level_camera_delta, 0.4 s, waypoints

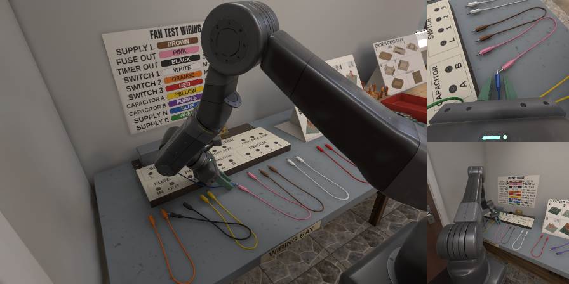R 3 498 601, 61 78 11, 17 0 -99, 24. Base. Camera 1335, -4 49 87, 100 9 0

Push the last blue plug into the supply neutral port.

R500500500500500500476 B500500500
